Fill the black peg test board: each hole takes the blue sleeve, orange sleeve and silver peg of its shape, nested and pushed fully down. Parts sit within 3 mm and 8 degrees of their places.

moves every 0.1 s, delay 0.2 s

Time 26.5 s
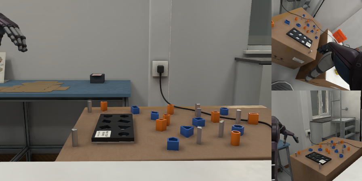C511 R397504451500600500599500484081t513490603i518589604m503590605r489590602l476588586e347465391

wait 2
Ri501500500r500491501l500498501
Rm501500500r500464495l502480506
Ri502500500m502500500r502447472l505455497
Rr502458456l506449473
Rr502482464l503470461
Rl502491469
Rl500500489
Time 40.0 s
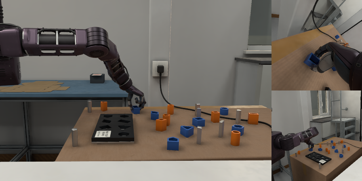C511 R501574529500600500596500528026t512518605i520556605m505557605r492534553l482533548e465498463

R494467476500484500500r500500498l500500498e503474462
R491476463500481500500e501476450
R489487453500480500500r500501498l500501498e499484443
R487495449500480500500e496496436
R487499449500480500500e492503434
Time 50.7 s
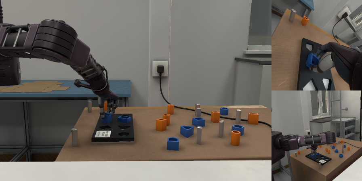C511 R471568481500600501549500587030t512516605i520558605m505558605r492536548l482535543e450498399

R500511500
hold
hold
hold
R499501501t500508498i499497499m500497499
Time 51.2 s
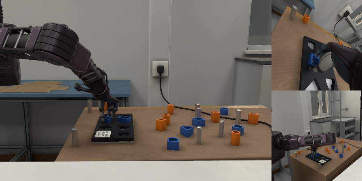C511 R471572481500600501549500587030t513516605i520557605m505558605r492536548l482535543e451500400

Rt500503500i500499500m500499500
Rt500499500i500501500m500501500
Rt500497500i500503500m500503500
Rt500495500i500505500m500505500
Rt500491500i500511500m500510500r500500501l500500502
Ri500509500r500498505l500499503
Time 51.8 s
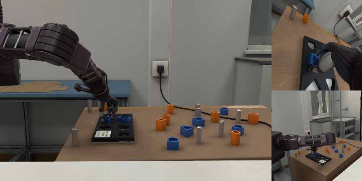C511 R471572481500600500549500587034t512513605i520560605m505560605r492536548l482535543e451500400

Rt500496500l500498505
R499498501t500501500r500499503
R499490501t500503500r500500502l500500502
R501479500r500500502l501500501e497486497
R508468499l501500501e495481494
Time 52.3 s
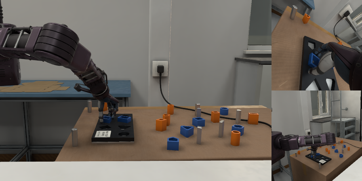C511 R471572481500600500549500587050t512507605i520570605m505570605r492534553l482533548e451500400

R518464497r500500502l500500501e494484493
R534472493500501500500l500500501e496491496
R547483490l500500501
R555494489
R557498490499501499500
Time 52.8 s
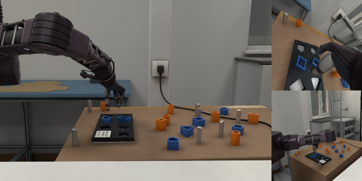C511 R480559479500600501549500587049t512509605i520570605m505570605r492534555l482533549e449494398

R556499489
R556499489
R556499488500501499500
R555501489
R548507490
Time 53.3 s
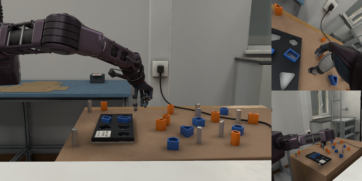C511 R506558473500600500550500586049t512509605i520570605m505570605r492534555l482533550e453494404

R538513492500501499500
R523517495
R510517498
R501511500
R499505500
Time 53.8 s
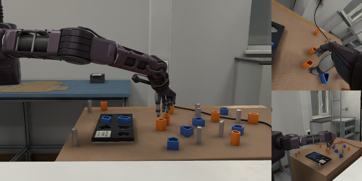C511 R525563469500600500552500586049t512509605i520570605m505570605r492534555l482533550e459501415

hold
hold
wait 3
R497499501
hold
R498499500
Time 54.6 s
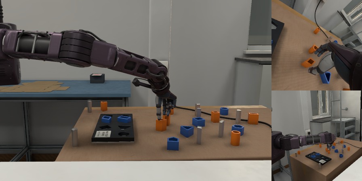C511 R525565469500600500552500586049t512509605i520570605m505570605r492534555l482533550e460503416

hold
hold
hold
R498505501t500503500i500495500m500495500
R498511501
R498513501t500503500i500495500m500495500
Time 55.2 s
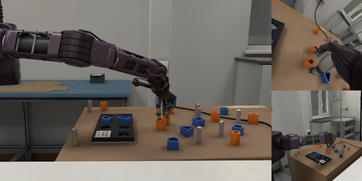C511 R525565469500600500552500586048t512509605i520570605m505570605r492534555l482533550e460503416

R499511501500500500500t500504500i500495500m500495500
Ri500495500m500495500
R499502500t500505500i500494500m500495500e500498501
Rt500505500i500494500m500495500
Rt500506500i500494500m500495500
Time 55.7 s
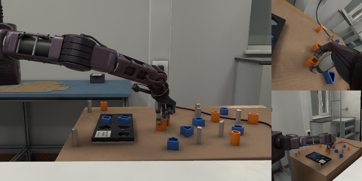C511 R525570469500600500552500586034t512514605i520561605m505561605r492534555l482533550e460506417

Rt500506500i500494500m500495500
Rt500507500i500494500m500495500
Rt500502500m500495500
Rt500504499i499497499m500499499
Rt501510497i499496498m500497498r500500499l500500499
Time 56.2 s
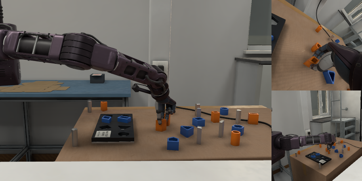C511 R525570469500600500552500586021t512520605i521553606m505554606r492534555l482533550e460505417

R499495501500501500500t501514496i499495498m500497498r500500497l501500498
R499487501500503500500t501512497
R498479500500508500500t501510498r500500498l501500498
R497474499499514500500t501509498r500500498l500500498
R495471497500518500500r500500498l500500498
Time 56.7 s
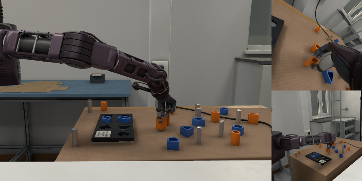C511 R525566469500600500555500583020t512522605i520553606m505554605r492534553l483533548e460502416

R492470494500521500500r500500498l500500498
R489472490500522500500i499495499r500500498
R485475487500522500500r500501498l500501498e487482479
R482480485500522500500e485495475
R481484482500522500500t501509498
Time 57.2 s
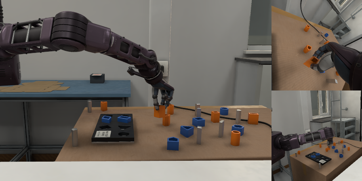C511 R522555466500600500577500564020t512521605i520553606m505554605r492534550l482533545e457492410

R481488480500521500500
R481492481500520500500r499501499l500501500
R483496484500517500500
R486499488500513500500
R491500493500508501500
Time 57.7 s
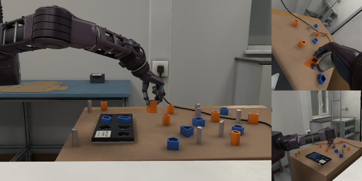C511 R514549457501600500593499535020t512521605i520553606m505554605r491535548l482534544e450491399

hold
R499499500
hold
hold
hold
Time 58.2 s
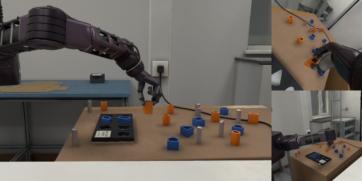C511 R511549455500600500596500526020t512521605i520553606m505554605r491535548l482535544e447491396

B497507500
B493520499
B488535498
B484547498
B481555498
B479559498
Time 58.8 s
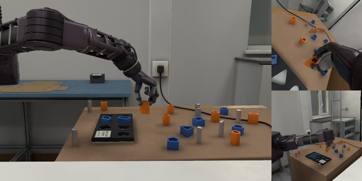C511 R507550459499600500597501526020t512521605i520553606m505554605r491535548l482535544e442491402

B480558498
B482552498
B485545498
B489531498
B494518499
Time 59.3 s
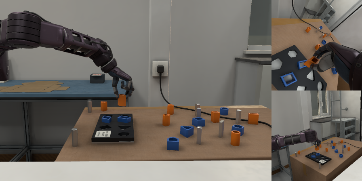C511 R485549481500600500597500525020t512521605i520553606m505554605r491535548l482535544e421491424

hold
R502501498500500500500t502508498
hold
hold
R497498503
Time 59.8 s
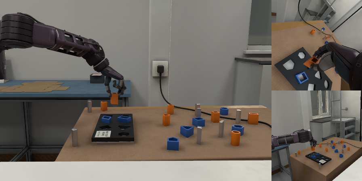C511 R479549487500600500597500525020t512521605i520553606m505554605r491535548l482535544e415491430

hold
hold
hold
R496499497500503500500
R492499494500507500500
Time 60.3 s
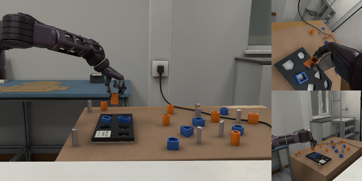C511 R479549487500600500597500525020t513521605i520553606m505554605r491535548l482535544e415491430

R488500489500512500500
R485503486500515500500
R484508485500517500500
R485513487500518500500
R489517491500518500500
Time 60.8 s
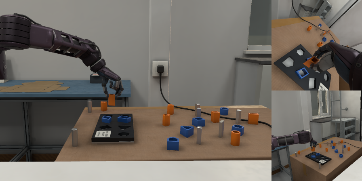C511 R475550483500600500600500510020t513521605i520553606m505554605r491535548l482535544e412493426

R494519495500516500500
R497518499500511500500
R499515500t500508498i499494498
R499509500499502500500
hold
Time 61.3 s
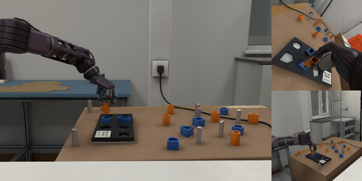C511 R472558480500600501599500486020t513521605i520553606m505554605r491535548l482535544e413495427

hold
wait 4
R500500501
hold
hold
hold
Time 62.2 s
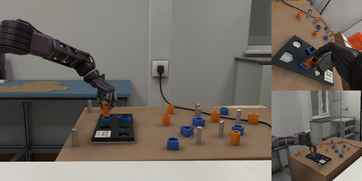C511 R472559479500600500599500485020t512521604i520553605m505554605r491535548l482535544e413496428

R498500501501501499500
R498501501501502498500
R498503501501502498500
R498504501
R499506501
R499508501
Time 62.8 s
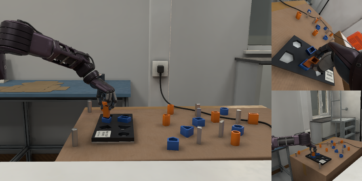C511 R472560479502600501598498483020t512521604i520553605m505554605r491535548l482535544e413496428

R499511501
R499513501e502501502
R499514501e503502503
R499514500e502502502
R499510500
